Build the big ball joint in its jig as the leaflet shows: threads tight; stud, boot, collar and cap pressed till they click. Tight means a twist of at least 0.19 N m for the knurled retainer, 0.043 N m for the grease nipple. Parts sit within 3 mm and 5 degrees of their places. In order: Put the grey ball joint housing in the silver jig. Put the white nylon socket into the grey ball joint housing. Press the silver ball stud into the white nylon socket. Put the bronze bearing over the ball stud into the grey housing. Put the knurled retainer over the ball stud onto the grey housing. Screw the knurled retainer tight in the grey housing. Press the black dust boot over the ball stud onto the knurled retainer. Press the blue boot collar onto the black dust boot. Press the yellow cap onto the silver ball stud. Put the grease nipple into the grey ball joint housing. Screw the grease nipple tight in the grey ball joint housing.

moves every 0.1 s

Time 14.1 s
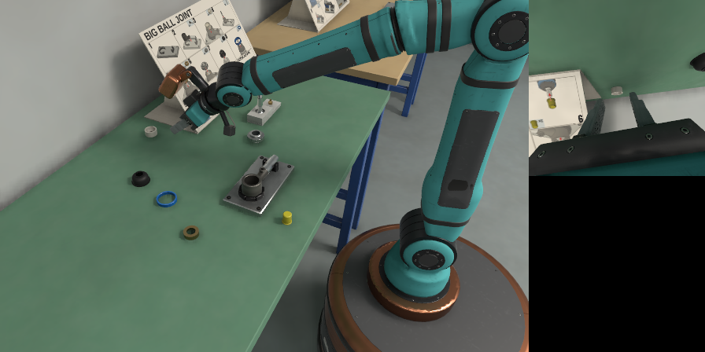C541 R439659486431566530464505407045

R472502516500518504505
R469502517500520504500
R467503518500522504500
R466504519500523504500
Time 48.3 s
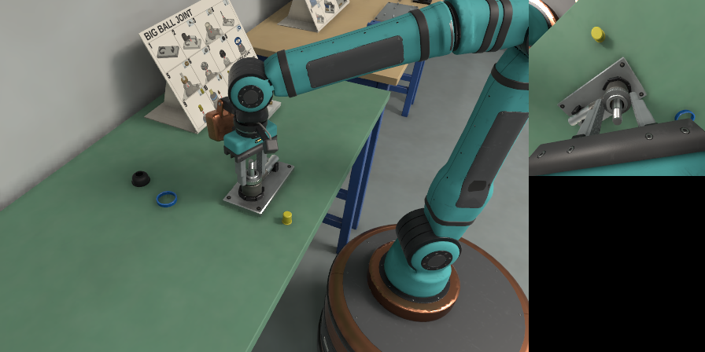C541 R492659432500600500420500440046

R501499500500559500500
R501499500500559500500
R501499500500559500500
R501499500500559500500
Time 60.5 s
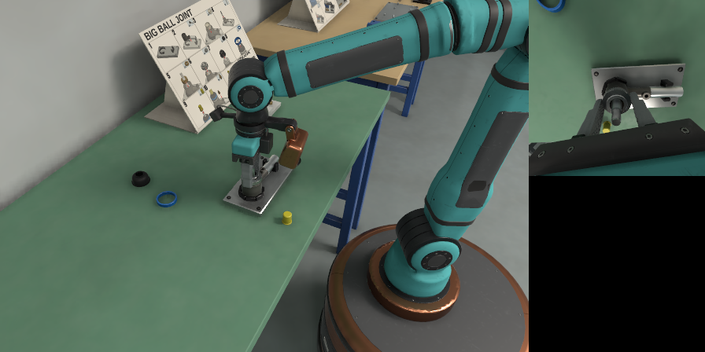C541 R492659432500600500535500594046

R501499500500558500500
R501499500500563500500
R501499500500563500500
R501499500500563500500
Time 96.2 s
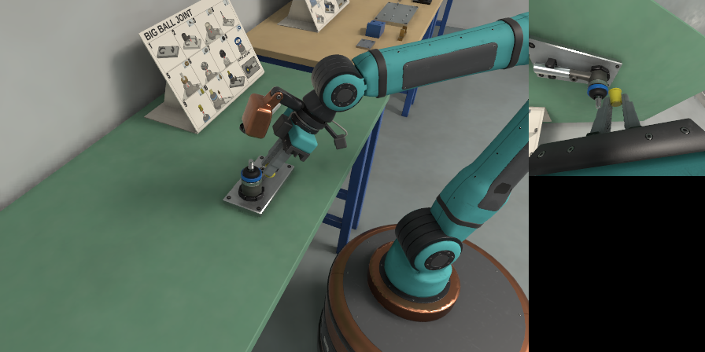C541 R498643423445583493512499401019

R472481528501506501500
R481495519501504501500
R490505511
R497507504
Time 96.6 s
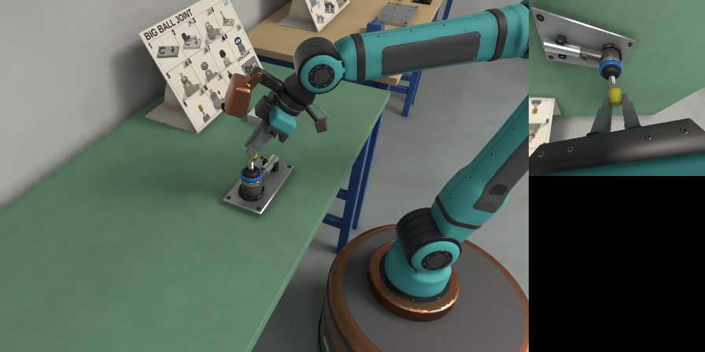C541 R490639431444583496507500400019

R500504501500501500500
hold
hold
hold
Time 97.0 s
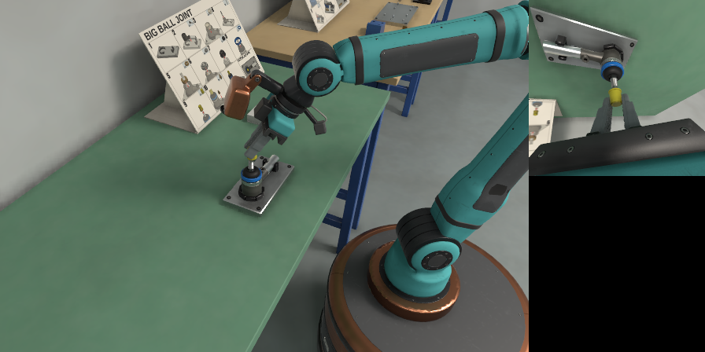C541 R490640432444583497506500400019

R500503499
R499507499
R499511499
R500512499
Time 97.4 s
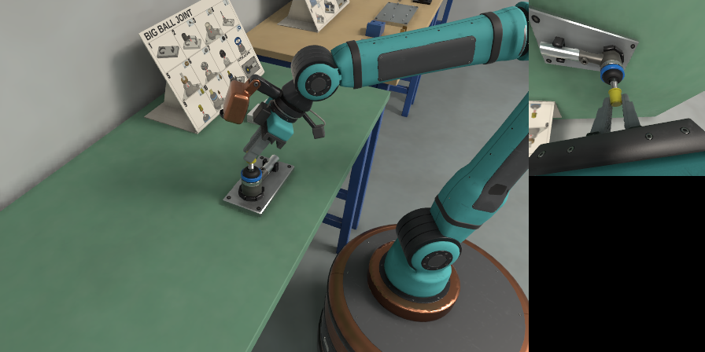C541 R489643431444583497506500400019

R501512499
R501511499
R501510499
R501508500
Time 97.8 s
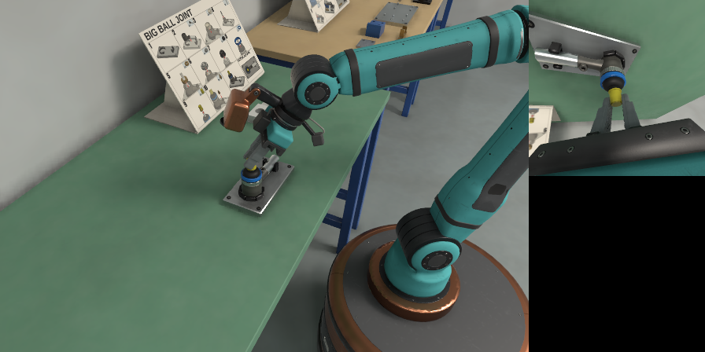C541 R489648431444583497506500400019

R501507500
R501507500
hold
hold
hold
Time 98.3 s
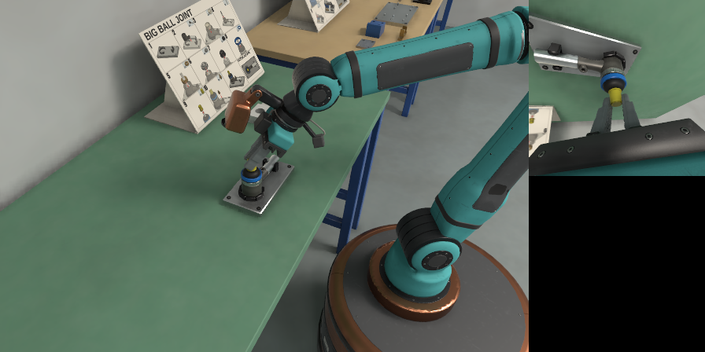C541 R490648431443582497506500400019

R500503499
R500501499500500499516
R500500499
hold
hold
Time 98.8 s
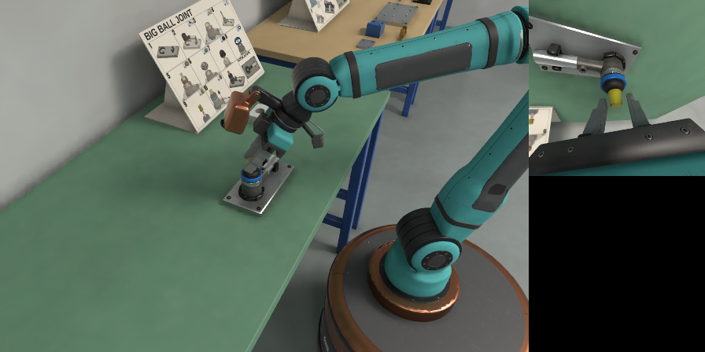C541 R489649431444583497506500400035

hold
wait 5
R502489501
R502478503
R503466509500500498500
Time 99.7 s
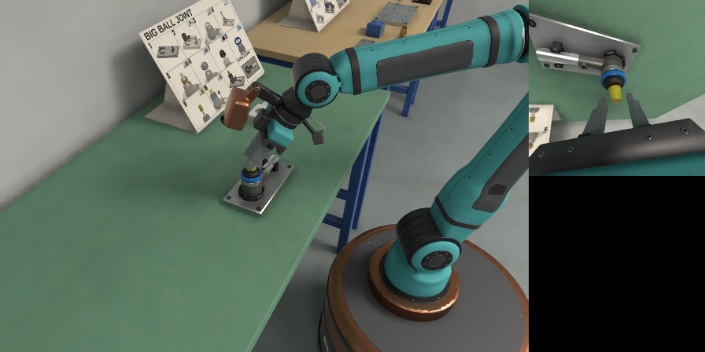C541 R490645432444583496506500400035

R504462518500500495503
R505464532501500492500
R506471543501500491496
R508481553501500491500
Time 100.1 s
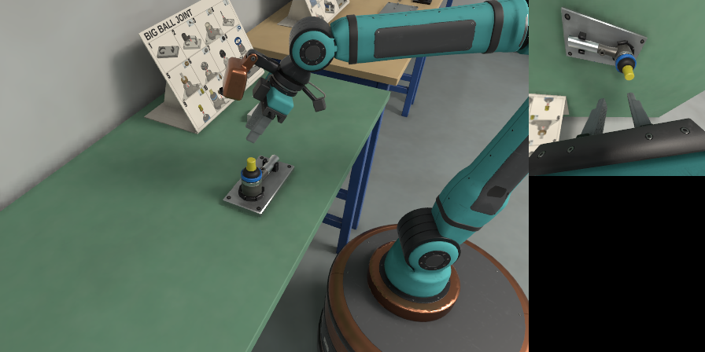C541 R491633442451587497506500400032

R509491559501500491500
R510500562501501490500
R509506563501501490500
R510510563501501490500
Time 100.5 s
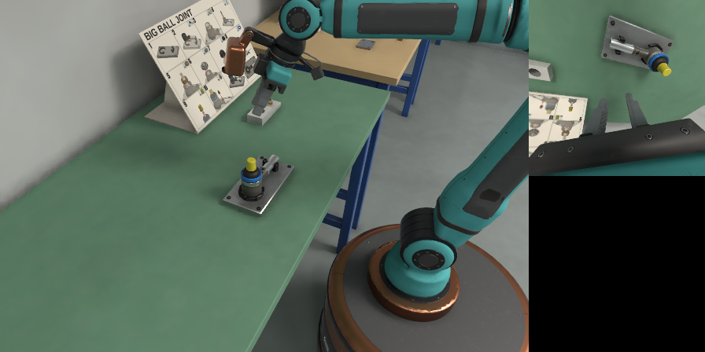C541 R494631463461592497506499400032

R510514563501500490503
R510517562501500490500
R509518562502500490494
R510520561502501490500
